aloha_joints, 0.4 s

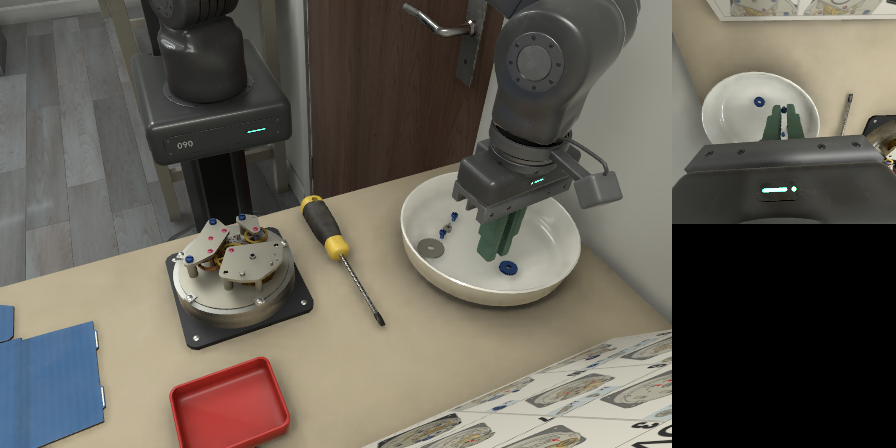R joints -24 54 57 0 70 18, 669 205 79, 0 0 -100, 12 -99 0, 8. Torso joints 460. Camera 975 -101 485, -68 27 -69, 36 93 1
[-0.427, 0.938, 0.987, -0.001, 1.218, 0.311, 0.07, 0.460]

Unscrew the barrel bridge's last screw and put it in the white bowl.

[-0.431, 0.998, 1.009, -0.001, 1.138, 0.399, 0.00, 0.460]
